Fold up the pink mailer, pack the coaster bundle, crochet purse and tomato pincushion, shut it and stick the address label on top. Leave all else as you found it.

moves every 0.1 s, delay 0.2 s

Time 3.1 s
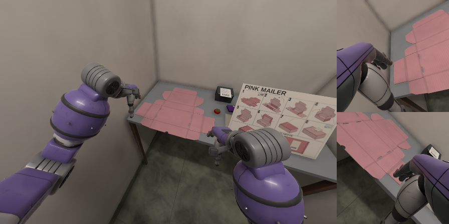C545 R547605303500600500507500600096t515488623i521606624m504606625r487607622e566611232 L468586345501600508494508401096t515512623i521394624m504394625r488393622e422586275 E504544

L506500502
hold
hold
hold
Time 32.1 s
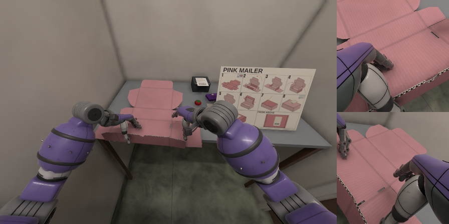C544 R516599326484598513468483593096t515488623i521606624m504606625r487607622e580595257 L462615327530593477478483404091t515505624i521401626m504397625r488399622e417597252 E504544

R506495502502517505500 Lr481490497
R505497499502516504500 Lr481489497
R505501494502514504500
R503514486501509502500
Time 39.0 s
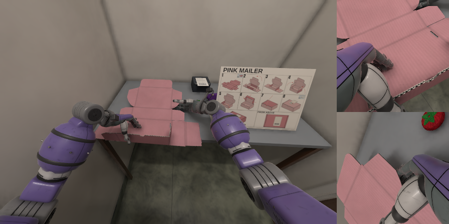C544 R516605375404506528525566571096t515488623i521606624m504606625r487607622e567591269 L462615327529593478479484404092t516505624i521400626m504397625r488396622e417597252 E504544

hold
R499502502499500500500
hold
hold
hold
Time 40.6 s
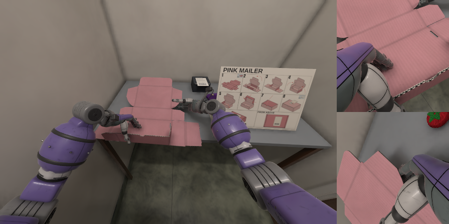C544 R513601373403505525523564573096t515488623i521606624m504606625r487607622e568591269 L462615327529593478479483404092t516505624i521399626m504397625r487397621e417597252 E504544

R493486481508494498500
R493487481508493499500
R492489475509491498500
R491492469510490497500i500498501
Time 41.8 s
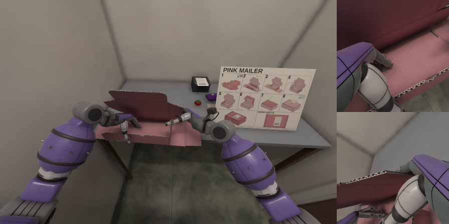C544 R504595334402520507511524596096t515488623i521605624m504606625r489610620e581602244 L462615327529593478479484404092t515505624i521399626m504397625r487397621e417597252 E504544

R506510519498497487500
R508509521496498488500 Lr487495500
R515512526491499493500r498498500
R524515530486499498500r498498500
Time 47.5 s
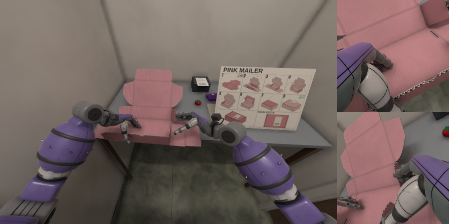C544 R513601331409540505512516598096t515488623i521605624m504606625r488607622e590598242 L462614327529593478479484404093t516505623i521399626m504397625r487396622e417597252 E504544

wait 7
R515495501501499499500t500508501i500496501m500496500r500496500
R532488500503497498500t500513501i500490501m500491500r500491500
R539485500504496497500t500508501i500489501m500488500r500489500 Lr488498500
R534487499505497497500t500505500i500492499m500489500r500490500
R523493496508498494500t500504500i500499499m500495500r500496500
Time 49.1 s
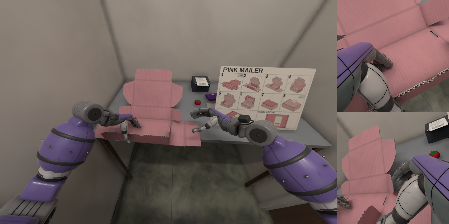C544 R532595327414551508508497600077t515501624i521594626m504593625r488593622e604589235 L462614327529593478479484404093t516506623i521399626m504397625r487396622e417597252 E504544

R504503490513500491500t500496499i500501499m499500500 Lr489498500
R504503490513501490500m500501500
R504503490514501490500m500501500
R504504490513500491500
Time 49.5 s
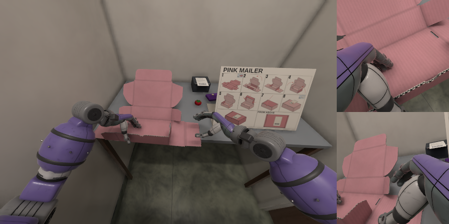C544 R534596322423560520506475597069t515506624i521590626m504591625r488593622e606588227 L462614327529593478479484404093t516506623i521399626m504397625r487396621e417597252 E504544

R505504490513500490500
R504503489513500490500
R503504491513500491500
R501509493514502491500
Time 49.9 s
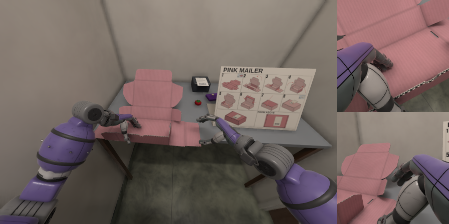C544 R537597317433565534502455589074t515503624i521591625m504592625r488593622e607588217 L462614327529593478479484404093t516506623i521399626m504397625r487396621e417597252 E504544

R499513495515504492500 Lr489499501
R498514497515504492500
R498515497516504492500
R497515497516504492500
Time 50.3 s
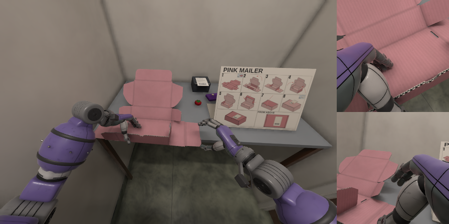C544 R538601314443564551498436577074t515503624i521591625m504592625r488592622e603591208 L462614327529593478479484404093t516506623i521399626m504397625r487396621e417597252 E504544

R497515497516504492500
R498515497515504492500
R498518498514504493500
R497528504510503495500
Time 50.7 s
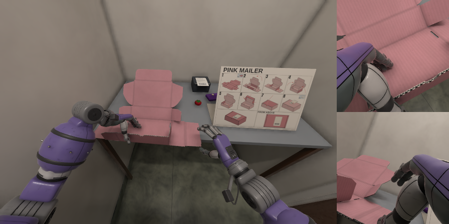C544 R538606312454555569493420559074t515502624i521591625m504592625r488592622e593597199 L462614327529593478479484404093t516506623i521399626m504397625r487397621e417597252 E504544

R497536511505501498500
R499526521501500499500
R500510527
R499498520
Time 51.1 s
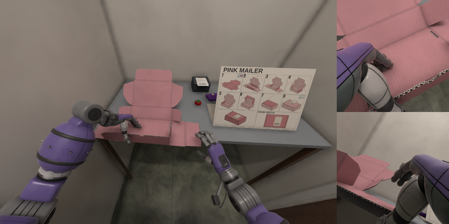C544 R537618315460548578489413548074t515502624i521591625m504592625r488592622e586601198 L462614327529593478479484404093t516506623i521399626m504397625r487396621e417597252 E504544

R499492509 Lr489499501
R499484502
R500479501
R501480503497500503500
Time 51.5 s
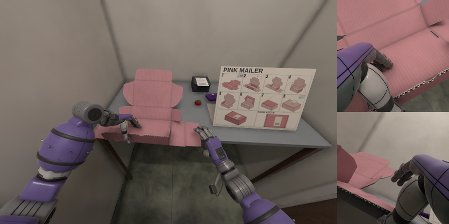C544 R537616321460549578489413549074t515502624i521591625m504592625r488592622e586603205 L462614327529593478479484404093t516506623i521399626m504397625r487397622e417597252 E504544

R500484505494500506500
R500485506492500508500
R500486506493500508500t499501501
R499492504496500504500
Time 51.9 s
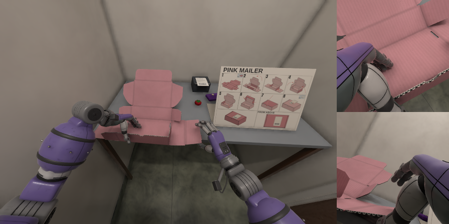C544 R537607321457551575494416554075t515502624i521591625m504592625r488592622e587602205 L462614327529593478479484404093t516506623i521399626m504397625r487397622e417597252 E504544

hold
hold
Rt500502500
Rt500503500
hold
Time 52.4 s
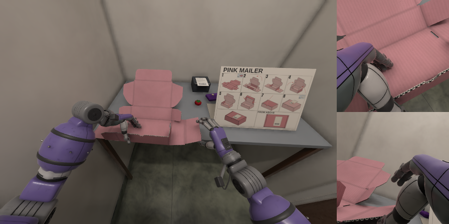C544 R537604322454552572498418558075t515501625i521591625m504592625r488592622e588602206 L462614327529593478479484404093t516506623i521399626m504397625r487397622e417597252 E504544

hold
R499494505495500506500
R498488507491500511500 Lr489499500
R497485507489499512500t501502500
R497486507489499512500
R495487508489501512500
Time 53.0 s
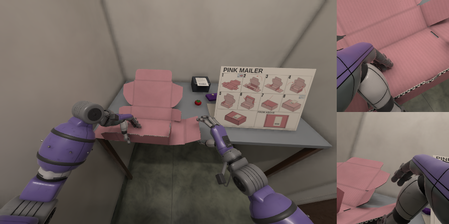C544 R537602323450552569505423563074t514502625i521591625m504592625r488592622e588602207 L462614327529593478479484404093t516506623i521399626m504397625r487397622e417597252 E504544

R493489508488502512500t501501500
R493490508488501511500
R493492509488501511500t502501500 Lr489499501
R492496512488500510500
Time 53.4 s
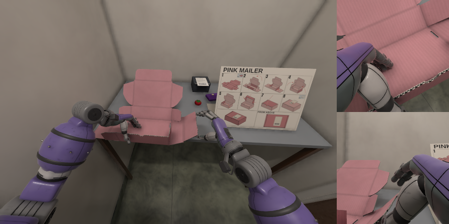C544 R535595325440553560519437575074t514503624i521591625m504592625r488592622e584605211 L462615327529593478479483404093t516506623i521399626m504397625r487396621e417597252 E504544

R491501514489499509500
R492504514490498509500 Lr489499502
R492504514490498509500
R491504515490498509500
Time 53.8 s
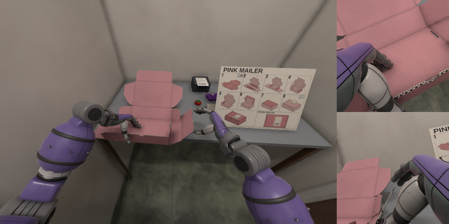C544 R531593328431553550527454585074t515503624i521591625m504592625r488592622e579607218 L462615327529593478479483404093t516506623i521399626m504397625r487396621e417597252 E504544

R491505515490498508500
R491508516489498507500
R491511519487497506500t502500500 Lr489499500
R492513520486497505500
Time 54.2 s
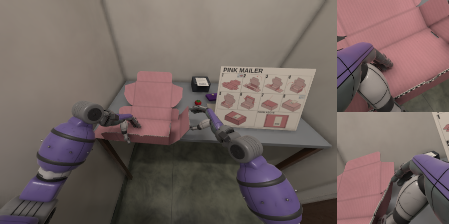C544 R528594333423549540529471591073t515503624i521591625m504592625r488592622e578607226 L462614327529593478480484403093t516506623i521399626m504397625r488397622e417597252 E504544

R492513520486497505500
R491513520486497505500 Lr489499500
R491514520486497505500
R492516524485498504500t503501501
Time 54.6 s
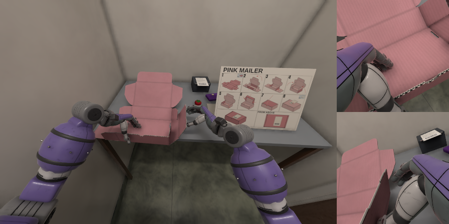C544 R524599340417549526526493596074t515502624i521591625m504592625r488592622e576606237 L462614327529593478480484403093t516506623i521399626m504397625r487397622e417597252 E504544

R492517527483498503500
R492518528482498503500
R492518527483497502500
R491513519490493501500
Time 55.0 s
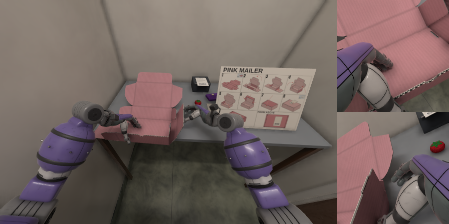C544 R521605349412547511521517596075t515501625i521591625m504592625r488592622e574602250 L462614327529593478479484404093t516506623i521399626m504397625r487396621e417597252 E504544

R490505511497490501500t501503500 Lr490499500
R490503506501489501500t500504500
R488502506501488502500
R487502507499488502500
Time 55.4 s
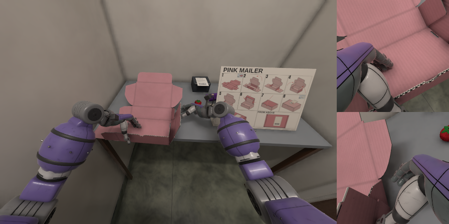C544 R517610356411544494510532594075t516501625i521591625m504592625r488592622e570595263 L462614327529593478479484404093t516506623i521399626m504397625r487396621e417597252 E504544

R488501505499490501500t501502500 Lr490500501
R490496493506493500500 Lr490500502
R491491479513495499500
R491491475510497501500
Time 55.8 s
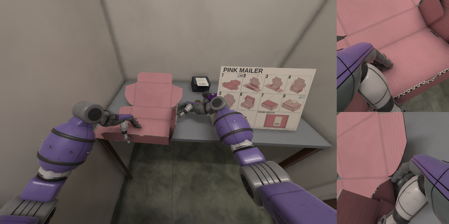C544 R513610357412542478492532594074t515503624i520592625m504592625r488592622e567590271 L462615327529593478479483404093t516506623i521399626m504397625r487396621e417597252 E504544

R491493479503498505500t501499500i502496501
R492492489497500506500i502495502 L499521498
R492489496494501505500
R487490501493502504500t502498500i503495501
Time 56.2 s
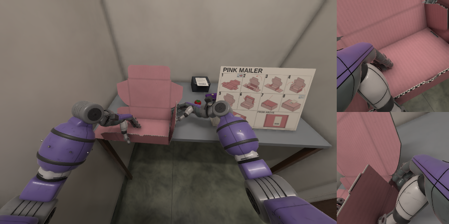C544 R511605348412543481488519597073t514505624i519594624m504592625r488592622e570596262 L462614328529593478480484403093t516506623i521399626m504397625r487397621e416597252 E504544

R481494503492503505500 Lt499499500
R476502503492505508500i504495501m500497500e492502500
R472509503492507509500t502501500i504497501m500499500r500499500e493504497
R476511501494507506500t501508500i502495501m500496500r500496500e493505495 Lr493500501
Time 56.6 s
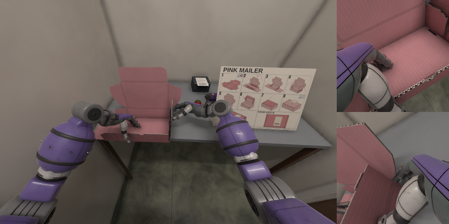C544 R509602348408536482492528596076t514503624i519593625m504595625r488592622e568596262 L461614328529593479481484403093t517505623i521399626m504397625r485396621e416597252 E504544

R480513499495506502500t500509501i501493501e496505494 Lr498500501
R483516499495506500500t500511501e500504494 Lr502500502
R484518499496507499500t500513501i499493501m499496501e498506493 Lr504501502
R487514498498509494500t499511501i499495501m499497501 Lr505501502
